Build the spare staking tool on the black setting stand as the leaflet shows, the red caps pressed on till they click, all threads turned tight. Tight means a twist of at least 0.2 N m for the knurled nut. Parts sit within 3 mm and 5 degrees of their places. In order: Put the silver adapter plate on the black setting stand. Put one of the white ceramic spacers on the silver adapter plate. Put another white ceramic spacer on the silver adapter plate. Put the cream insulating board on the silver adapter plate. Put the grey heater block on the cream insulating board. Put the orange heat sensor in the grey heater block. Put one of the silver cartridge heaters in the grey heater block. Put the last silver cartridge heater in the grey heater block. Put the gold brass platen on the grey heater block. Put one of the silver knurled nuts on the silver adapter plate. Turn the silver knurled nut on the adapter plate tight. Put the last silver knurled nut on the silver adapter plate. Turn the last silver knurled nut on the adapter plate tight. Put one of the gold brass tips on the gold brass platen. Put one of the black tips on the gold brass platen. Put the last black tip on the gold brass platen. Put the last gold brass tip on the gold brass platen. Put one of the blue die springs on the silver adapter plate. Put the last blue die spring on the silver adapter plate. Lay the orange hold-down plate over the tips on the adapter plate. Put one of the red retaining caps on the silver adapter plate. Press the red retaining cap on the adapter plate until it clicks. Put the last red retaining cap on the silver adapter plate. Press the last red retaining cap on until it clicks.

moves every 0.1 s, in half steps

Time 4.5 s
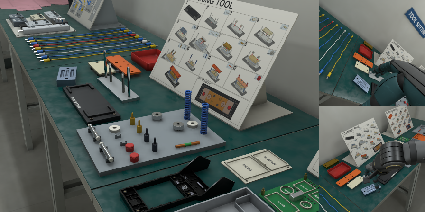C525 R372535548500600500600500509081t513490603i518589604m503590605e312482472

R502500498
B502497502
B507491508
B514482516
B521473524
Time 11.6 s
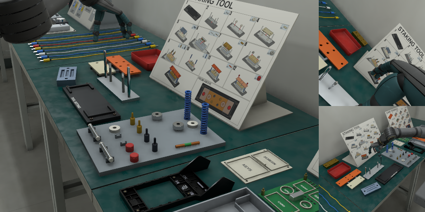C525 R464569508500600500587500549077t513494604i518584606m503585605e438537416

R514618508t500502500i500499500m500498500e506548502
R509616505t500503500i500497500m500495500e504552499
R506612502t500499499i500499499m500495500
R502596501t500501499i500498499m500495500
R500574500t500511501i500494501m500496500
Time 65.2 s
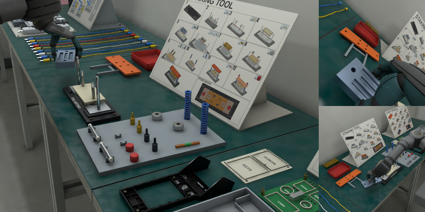C525 R426589529500600500598500517050t513508605i518570605m503571605e434533451

R540390426500486500500
R550412406500484500500e513468375
R557440389500480500500e508488355
R562464378500478500500e500508340
R565486373498478499500e487522334
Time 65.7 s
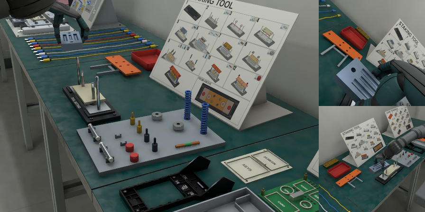C525 R436572510500600501595499530050t513508605i518570605m503571605e437528424

R565504373498478499500e472534336
R564528379498478499500e458546349
R556546391500480500500
R542560420500486500500
R524560451
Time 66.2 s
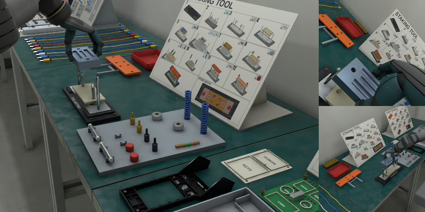C525 R449579486500600501590499544050t513508605i518570605m503571605e429537393

R510544478
Rt501528494i499482497
hold
hold
hold
hold
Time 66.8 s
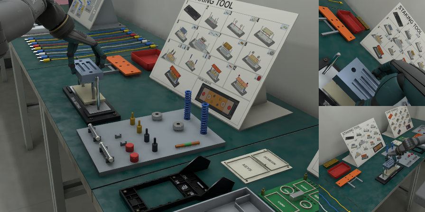C525 R450584483501600500589499545050t513508605i518570605m503570605e427539390

R502502501498498501500
R504508501
R504512501498498501500
R504512501498498501500
R502510501
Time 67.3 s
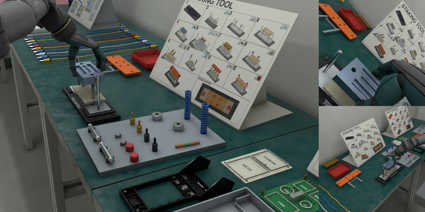C525 R451586483500600499589501546050t513508604i518570605m503570605e428539391

R500508500
R500508500
R500508500
R500508500
Re501508502
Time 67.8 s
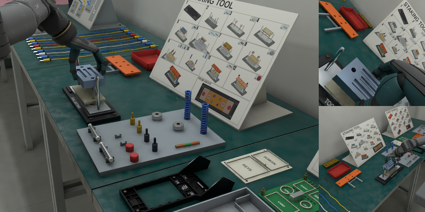C525 R451589484499600498589501546050t513508604i518570605m503570605e428540391

R500502500
hold
hold
hold
R501512498
R501526498
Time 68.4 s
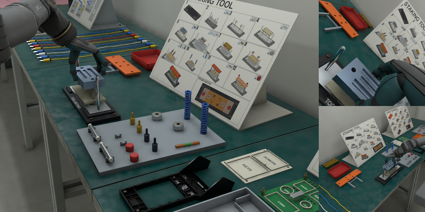C525 R451590483499600498589501546050t513508604i518570605m503570605e428541391

R500536500
R500538500t500528495
R500532500
R500526500t500522497i500486499m500492499
R500516500t500507500i500495500m500497500
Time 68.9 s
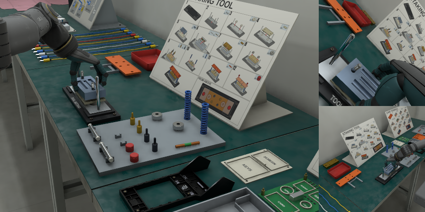C525 R451597483499600498589501546050t512507605i518570605m503571605e428543391

Rt501500500i500501500m500501500
Rt501499500i500502500m500501500
Rt501499500i500502500m500502500
Rt501498500i500502500m500502500
Rt500494500i500505500m500506500
Rt500495500i500505500
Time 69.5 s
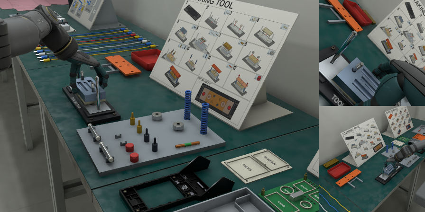C525 R451598483500600498589501546061t513502605i518575606m503576606e428543391

Rt500497500i500503500m500503500
Rt500501500
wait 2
R502484501
R502470501e499496498
R501460498
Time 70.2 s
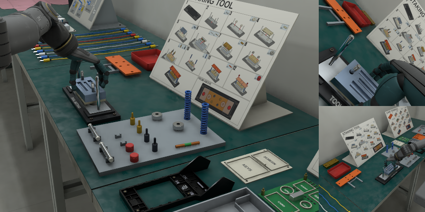C525 R451595484500600499589501546063t513501605i518577605m503577606e428542391

R501460498
R500470500
hold
hold
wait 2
Ri500501500m500499500
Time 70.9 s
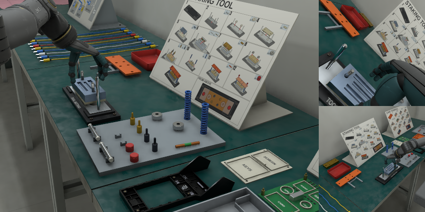C525 R451591483499600498589501546063t513501605i518577605m503577606e428541391

Rt500497500i499504500m500487496
Rt500493500i497508500m501470485
Rt500490499i496510499m502465469
Rt500491498i496508498m502473462
Rt500494499
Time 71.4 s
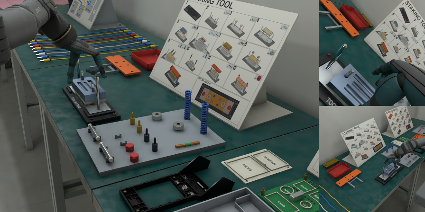C525 R451591483499600498589501546059t513492604i514588604m505538571e428541391

hold
Rm500499495
hold
R502488499500502500500m500500499
R505466495500504500500
R517446484500512500500t500509500i500495501
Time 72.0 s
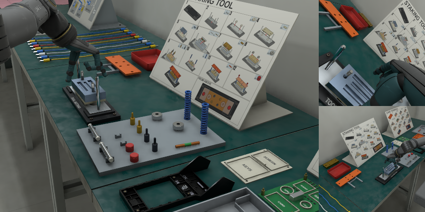C525 R451589483500600498589501545061t513489603i513589604m505537562e428540391

R534434470500526500500t500513497i500490499e491478493
R546442455500536500500t500515490i500488494e488480490
R555458447500544500500t500513487i500489490e490484493
R558478444500546500500t500511489i500490487e490488491
R560490444500548500500t500511495i500490492e493490494
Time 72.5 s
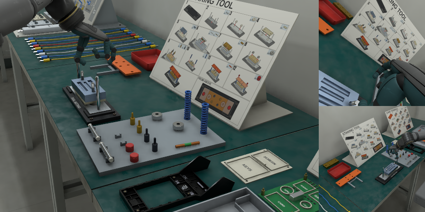C525 R460579475499600499598501522032t513509592i513572596m505537562e426536389

R560500444500548500500t501511498i501490496e495494495
R560506444499546498500t501511500i501491499e498496499
R560510444499546498500i501491500
R560514444499546498500t500499499i501497498m500500499
R560516444500548500500t499493500i500498500m500500501
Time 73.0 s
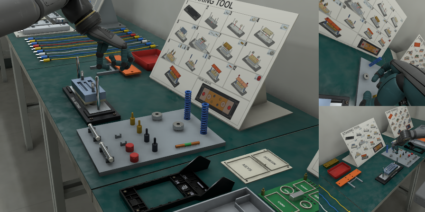C525 R473580463499600499599501488013t514522591i514558592m505537562e425535388

R560518444500548500500t500498500i501496500m500500501
R560520444500548500500t500502500i500496501e508506509
R560520444499546498500e510512509
R560520444499546498500t501504500m500500499
R560520444499546498500t500502499i500498499
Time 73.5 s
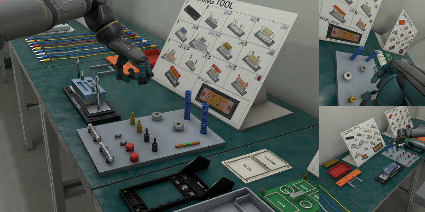C525 R485584451499600500589501455012t514521591i514555592m505537563e427537390

R560522444500546500500t500507498i501493497m500500498
R560522444500546500500t500501500i500500499m500500501
R558522444500548500500t500502500i500498500m500500501e518516524
R558524444499548498500t500499501i499504502m500500501e519522526
R558528444499546498500
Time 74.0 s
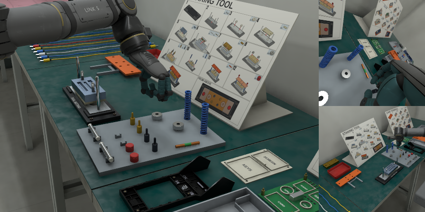C525 R498589439499600500568501427007t514525590i515552591m505536563e430539395

R560530444499546498500
R558536444500546500500
R557542446501546498500
R552548450501540498500
R540552462499532498500
